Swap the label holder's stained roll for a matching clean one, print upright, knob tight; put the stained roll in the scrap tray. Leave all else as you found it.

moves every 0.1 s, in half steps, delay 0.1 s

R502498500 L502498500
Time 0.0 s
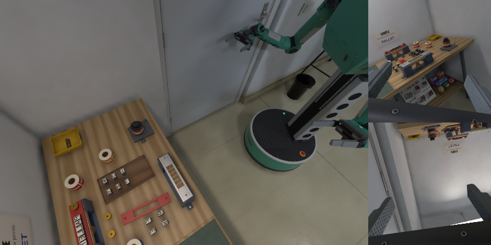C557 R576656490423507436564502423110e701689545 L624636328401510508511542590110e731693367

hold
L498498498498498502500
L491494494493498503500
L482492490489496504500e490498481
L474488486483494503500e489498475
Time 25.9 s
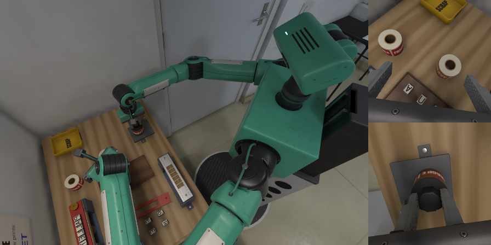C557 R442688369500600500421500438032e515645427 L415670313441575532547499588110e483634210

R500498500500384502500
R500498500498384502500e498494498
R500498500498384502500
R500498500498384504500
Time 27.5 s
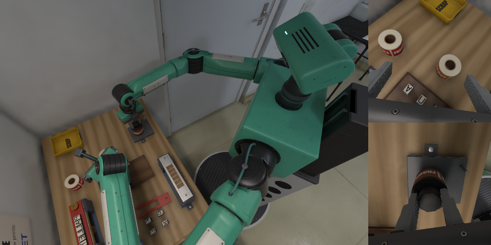C557 R442687370500600501557499582032e514635428 L415670313441575532547499588110e483634210

R504498498498382502500
R504498498498390502500
R504498498498424502500
R504498498498462500500
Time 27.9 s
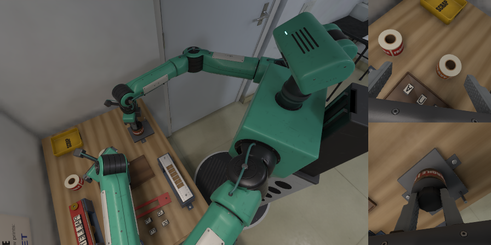C557 R442687370500600501480499598032e514634429 L415670313441575532547499588110e483634210

hold
R504498498498496500500
hold
hold
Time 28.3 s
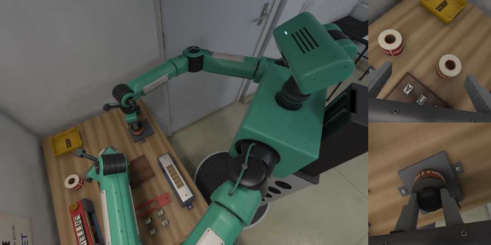C557 R442687370500600501471499596032e514634429 L415670313441575532547499588110e483634210

R504498500498502500511
R504498500498510500500
R502498500498548500500
R502498502500590500500e498510494
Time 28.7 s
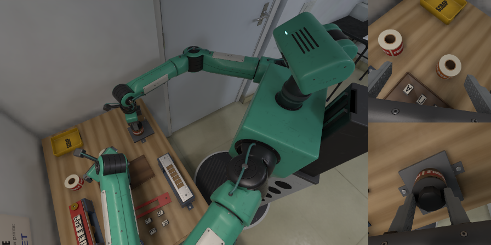C557 R442687369500600500473500596043e514634429 L415670313441575532547499588110e483634210

R502498502500612498500
R504498500498616498500
R502496500500616500500
R504498502500616500500
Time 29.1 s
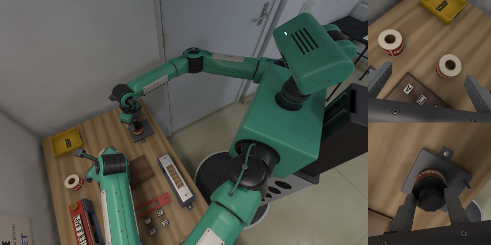C557 R442687369500600500543500590043e514636429 L415670313441575532547499588110e483634210

R502498500500616500500e500514494
R502498500500616500500
R504498500500616498500
R504498502500616500500
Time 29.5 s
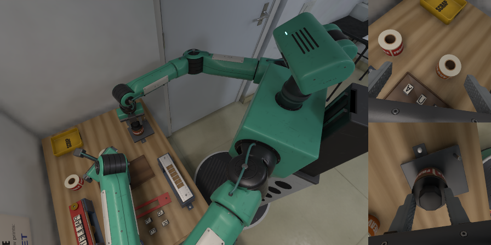C557 R442687369500600500596500528043e514637428 L415670313441575532547499588110e483634210

R502498500500616500500
R502498500498616500500
R502498500498616500500
R504498502500616500500e500518494
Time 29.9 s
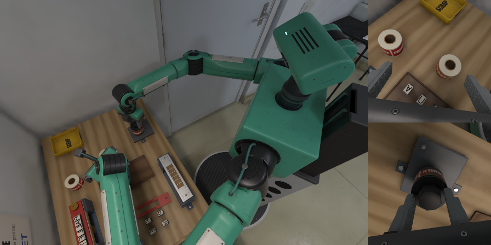C557 R442687369500600500585500448043e514639428 L415670313441575532547499588110e483634210

R504498500500616498500
R504498500500616498500
R502498500500616500500
R502498500500616500500
